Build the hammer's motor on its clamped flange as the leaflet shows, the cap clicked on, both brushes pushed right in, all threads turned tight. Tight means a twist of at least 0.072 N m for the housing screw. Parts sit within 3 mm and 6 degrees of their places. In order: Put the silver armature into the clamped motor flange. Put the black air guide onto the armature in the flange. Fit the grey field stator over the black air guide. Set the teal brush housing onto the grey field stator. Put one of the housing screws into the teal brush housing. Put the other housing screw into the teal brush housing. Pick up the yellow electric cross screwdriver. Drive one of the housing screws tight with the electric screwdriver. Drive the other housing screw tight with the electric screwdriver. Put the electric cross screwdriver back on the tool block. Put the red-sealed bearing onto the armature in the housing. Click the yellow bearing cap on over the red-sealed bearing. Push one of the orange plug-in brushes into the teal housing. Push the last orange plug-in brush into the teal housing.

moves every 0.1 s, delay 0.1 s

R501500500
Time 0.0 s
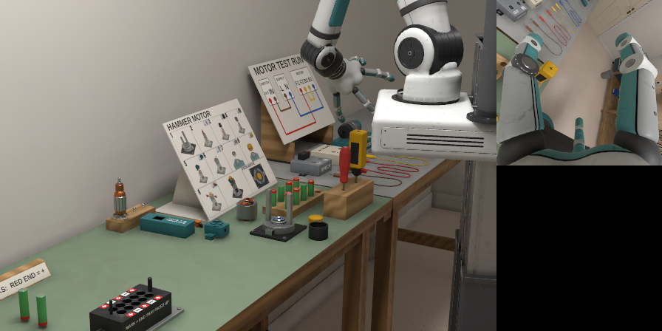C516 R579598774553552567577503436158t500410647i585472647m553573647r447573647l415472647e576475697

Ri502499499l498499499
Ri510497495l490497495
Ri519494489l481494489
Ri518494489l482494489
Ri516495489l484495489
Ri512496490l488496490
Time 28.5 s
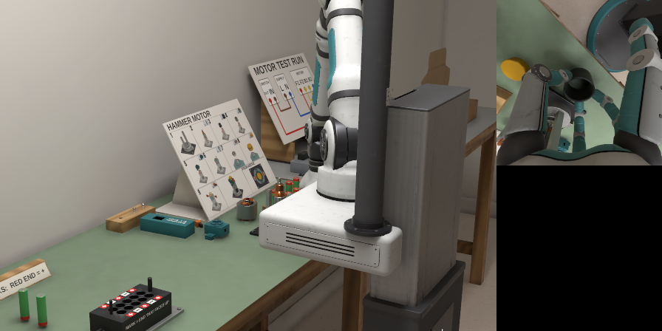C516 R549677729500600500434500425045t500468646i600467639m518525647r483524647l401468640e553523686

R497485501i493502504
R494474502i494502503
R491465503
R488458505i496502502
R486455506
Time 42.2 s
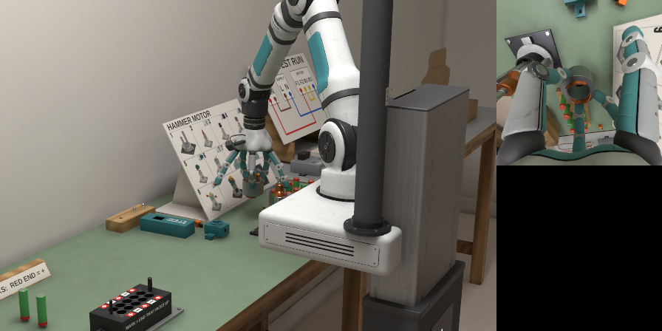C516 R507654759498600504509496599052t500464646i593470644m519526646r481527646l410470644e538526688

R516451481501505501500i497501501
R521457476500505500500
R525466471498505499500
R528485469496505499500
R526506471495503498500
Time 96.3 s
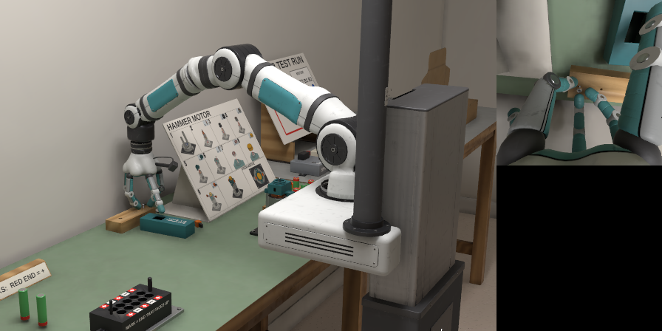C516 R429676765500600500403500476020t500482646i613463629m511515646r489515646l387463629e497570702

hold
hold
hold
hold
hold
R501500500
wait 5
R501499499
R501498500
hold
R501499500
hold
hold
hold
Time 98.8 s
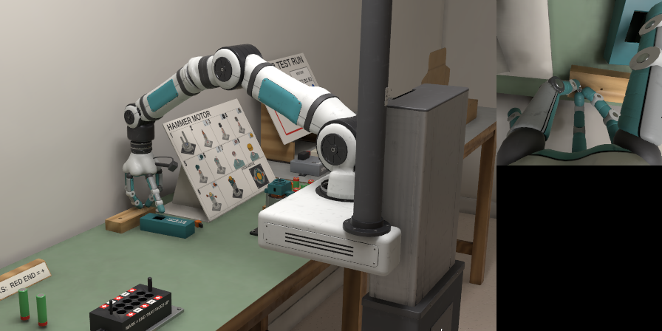C516 R429676766500600500403500476009t500489647i613463629m507510647r492511647l387463629e497570702

Rt500502499m499498499r501498499
Rt500503497i498501502m498497497r502497497l502501502
Ri496502504l504501503
Rt500504497i495502504r502498498l505501504
Ri496501504m498498499l504501503
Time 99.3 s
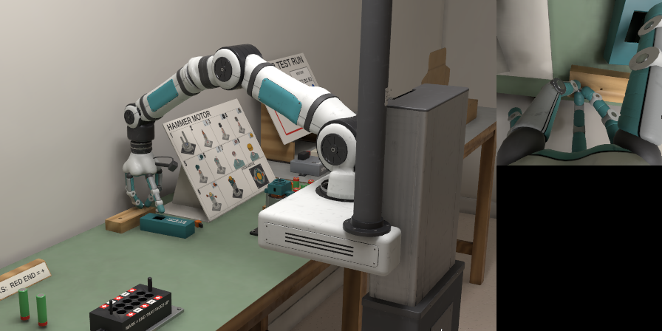C516 R429676766500600500403500476006t500490647i611464631m507509647r493509646l389464631e497570702

Rl506502504
Ri496501503l506502505
hold
R501494499
R501483499i497501502
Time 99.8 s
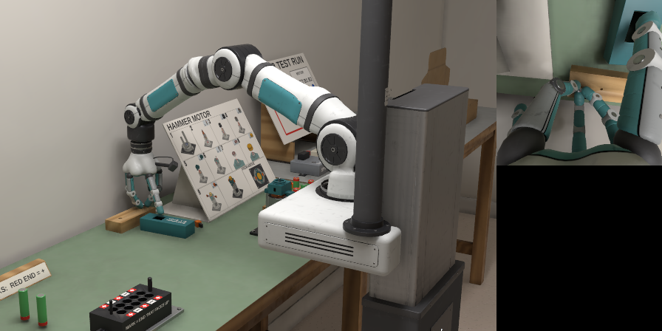C516 R429676766500600500403500476006t500490646i605466636m507509647r493509647l397466637e497570702

R501472495500500501500
R502466487501501502500
R502466474503501504500
R503469460505501506500
R508474451505503507500
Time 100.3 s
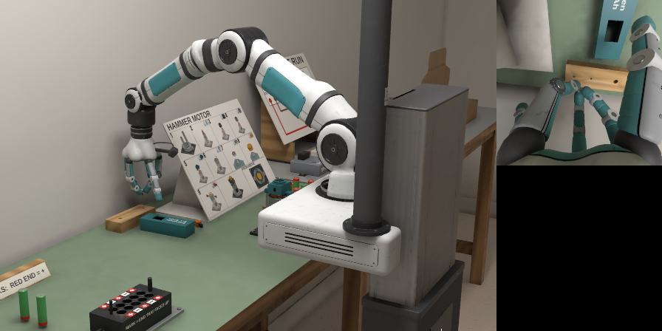C516 R429662760497600502403497477006t500490646i602467638m507509647r493509647l398467638e500556697

R514477449505506508500
R523480452504509509500
R532482455503513509500
R539484460501518509500
R543486464500522510500
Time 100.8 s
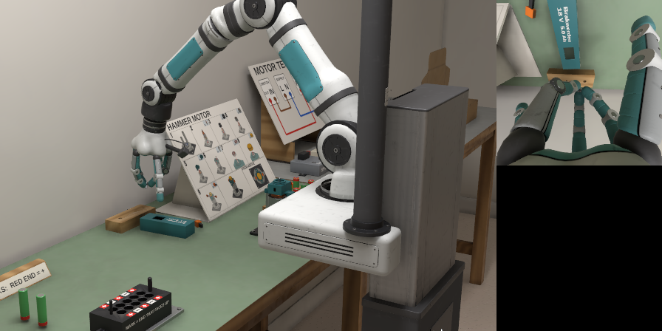C516 R438650735482598513402483490006t500490646i602467638m507509647r493509647l398467638e516530677

R543488473498525509500
R541490483495528507500
R538492492493530505500
R535493497493531505500
R533494500493531505500
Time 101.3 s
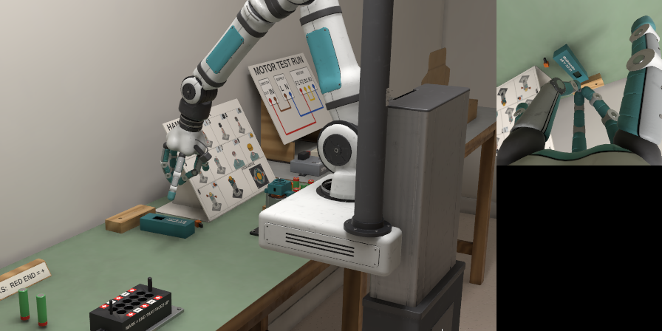C516 R459644722475595519412470537006t500490646i602467638m507509647r493509647l398467638e535518663

R533494500493530504500
R533493500493530504500
R533493500494531505500t500503499m497497498l499500499
R534494501494531505500
R536494503493530504500
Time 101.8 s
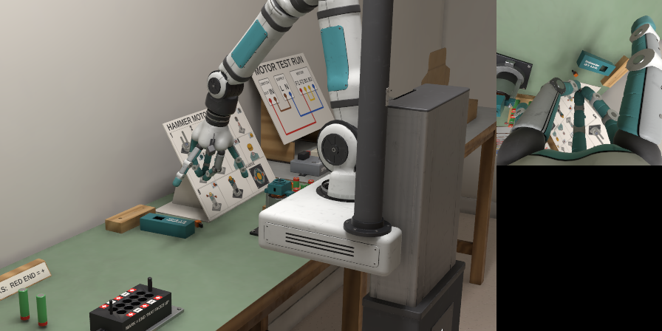C516 R476641722478595521451471582006t500490646i602467638m507509647r493509647l398467638e546515656

R537494506493530503500m498497498l501500500
R538495508493531503500
R538495509494531502500
R539496509494531502500
R539496510494531502500
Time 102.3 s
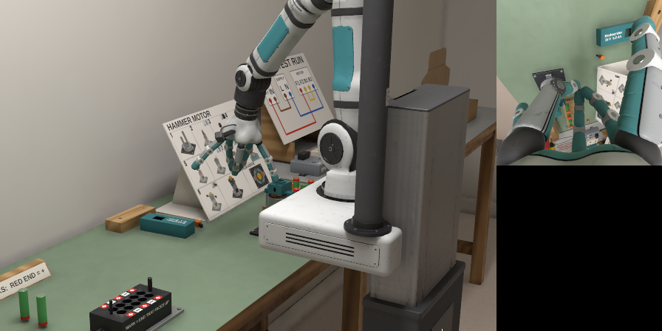C516 R496638726483597520506481598006t500490647i602467638m506509647r493509647l399467638e554513650

R539496511495531502500
R541499511494530502500
R545504512493530504500
R544513512493526506500
R540525510493519508500
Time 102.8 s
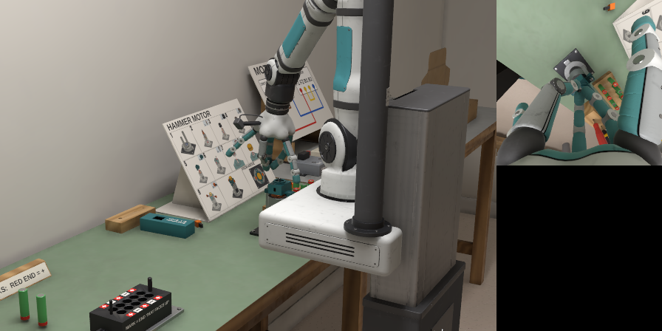C516 R518638731488598516559494580006t500490647i602467638m506509647r493509647l399467638e557513648

R529531508494512506500
R516529505497506503500t500504498r501498499
R505520502499502501500
R501509499
hold
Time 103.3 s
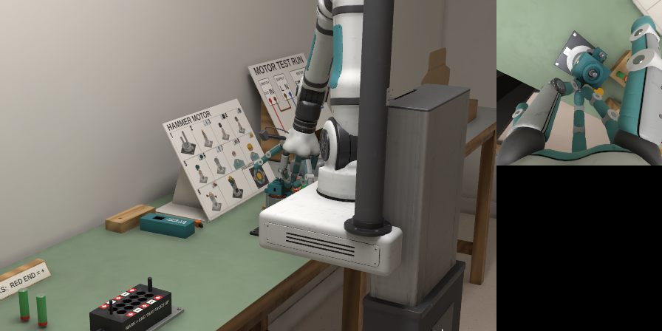C516 R531651735482598510575507566006t500490647i602467638m506509647r493509647l399467638e555515661

hold
hold
hold
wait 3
R500500501
hold
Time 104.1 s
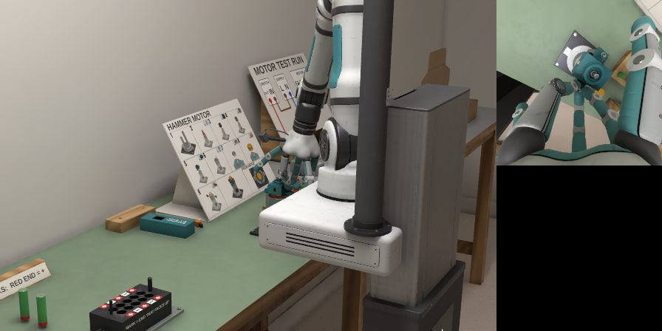C516 R531652734482598511575507566006t500490647i602467638m506509647r493509647l399467638e554515661

hold
hold
R500499500
hold
R501500501
R501501501
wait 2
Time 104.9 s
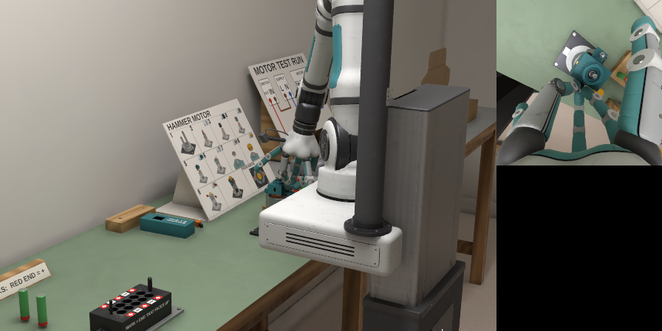C516 R531652735482598511575507566006t500490647i602467638m506509647r493509647l399467638e554515662

hold
R500501499
R500502500
R500502500
R500502500
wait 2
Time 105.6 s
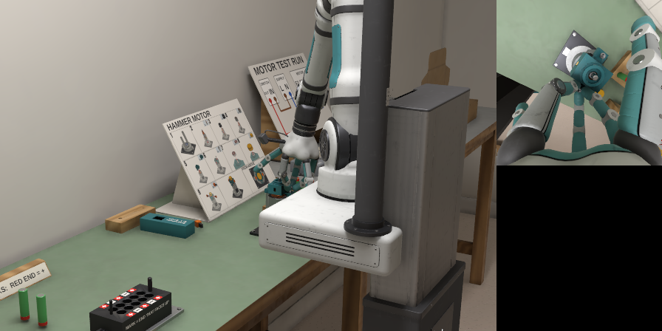C516 R531653735482598511575507566006t500490647i602467638m506509647r493509647l399467638e554515663

hold
R500500500
R500501500t500503498m498499499r501499499
Rt500501500m499500500r501500500
R501500500t500499500m501500500r500501500
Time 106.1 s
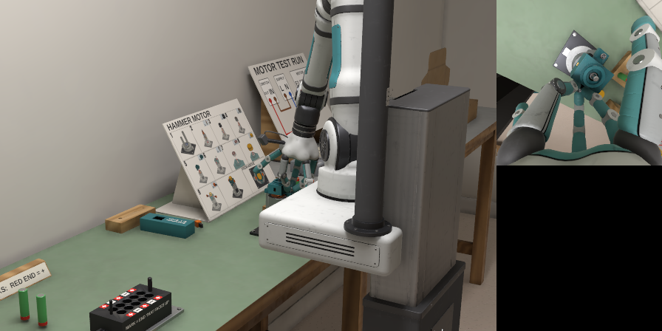C516 R531654735482598511575507566006t500490647i602467638m506509647r493509647l399467638e554515663

Rm501500500r499501500
Rt500499500m501501500
Rt500499500r499501500
Rt500497499m501502499r498503500
Rt500498500
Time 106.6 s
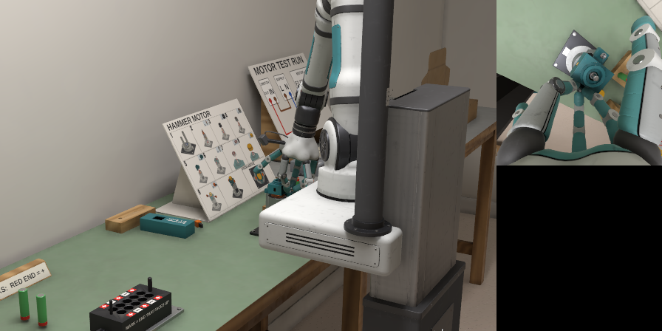C516 R531654735482598511575507566009t500488647i602467638m508510647r492510646l399467638e554515663

hold
Rt500499500i504499497r500501500l495499497
Ri507498494r501499501l492498495
Ri508497493r501499500l492498494
Ri507498494l494498495
Rl496499496
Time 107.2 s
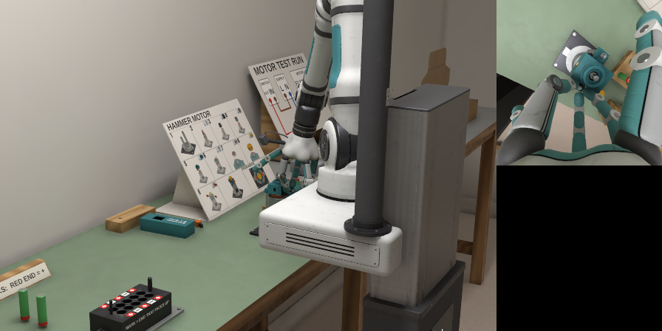C516 R531654735482598511575507566013t500486647i608465633m509512646r491512647l392465633e554515663

Rl497499497
R500498500i502499499l498499498
R500488500
R502477501501498500500
R509470509503492498500
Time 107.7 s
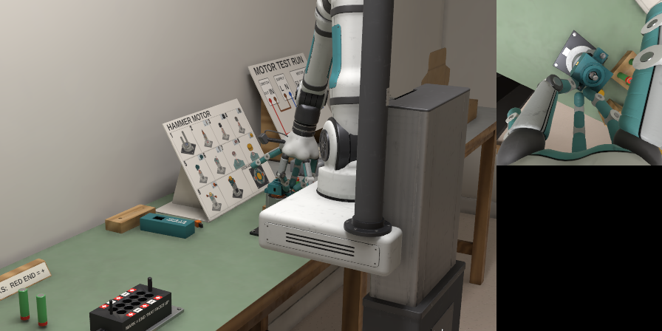C516 R531652735482598511575507566013t500486647i613463629m509512646r492511646l387463629e554515662

R518469520505484495500
R526475530507477493500
R531482535508473492500
R533485538508471490500
R534485538508470489500
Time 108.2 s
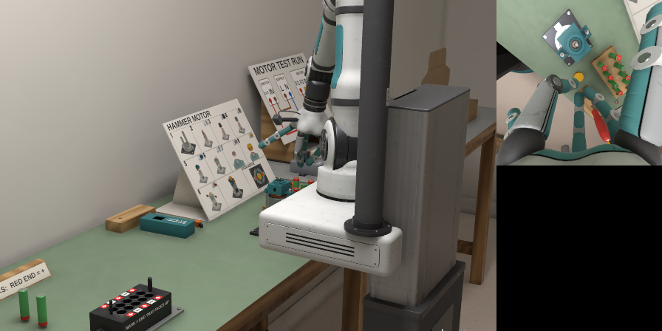C516 R541638747486598516550493586013t500486647i613463629m509512646r492511646l387463629e556514657

R533485538508470489500
R533486537508470489500
R533485537507471488500
R533485537507471487500
R533485537506471487500
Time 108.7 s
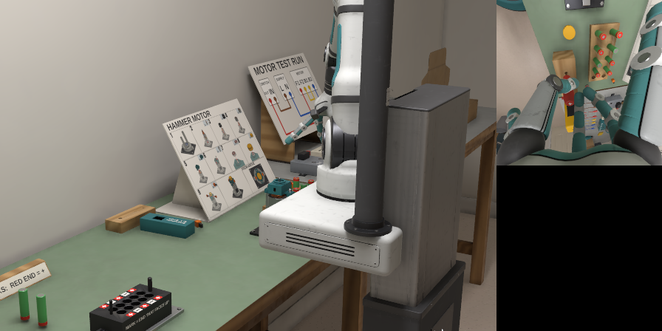C516 R559630768495597524494476597013t500486647i613463629m509512646r492511646l387463629e558516666

R533485536505471486500
R532485535505472486500
R529486533505474487500
R523489527504479489500
R517492519502485492500
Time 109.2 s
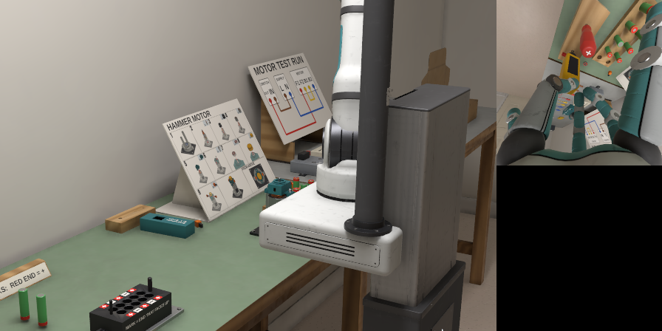C516 R576622788503594533440475576013t500486647i613463629m509512646r492511646l387463629e562519676

R509495509501492495500
hold
hold
hold
hold
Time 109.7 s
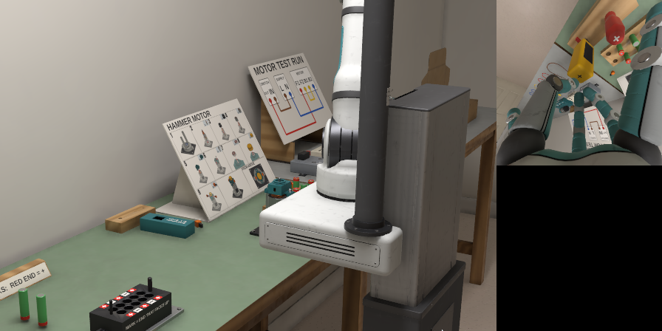C516 R581620793506594535428479566013t500486647i613463629m509512646r492511646l387463629e563520679

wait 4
R499499499t500496502i499501501m502503502r498503502l501501501
Rt500478507i492503507m513518507r487518507l507503507
Rt500451507i483506513m529540507r471540507l517506513
R500499499t500436500i477508515m538553500r462553500l524507515
Rt500445493i479507512m533546494r466546494l522507513
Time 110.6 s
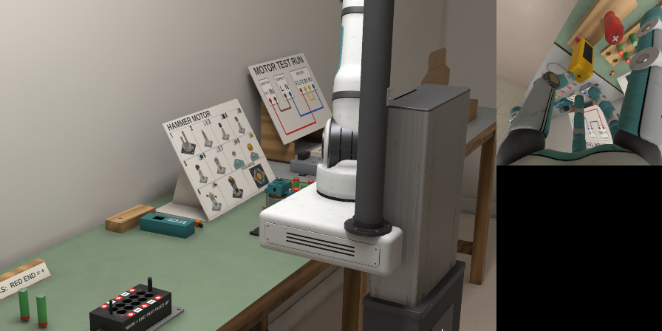C516 R581620793506593535428479567051t500465653i606465635m519527653r481526653l392465634e563520679

Rm521529492r479529492l513504506
hold
R500499499
hold
Rt500503500i499500500m500499500r500500499l502501500
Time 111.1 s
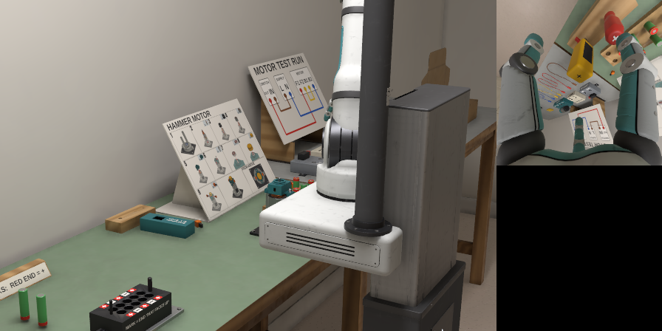C516 R581620793506593535428479567158t500410647i586472647m552572647r448572647l414472647e563520679

R500498499500496499500t500512500i495501500m497496500r502497500l505502500
R500497499500491497500t500513500i492502500m495493500r504494500l508502500
R500497499499485494500t500511500i490503500m494492500r506492500l509503500
R500498499499479492500t500507500i490503500m494492500r507491500l510503500
R500498499499476491500t500505500i490503500m494492500r507491500l510503500
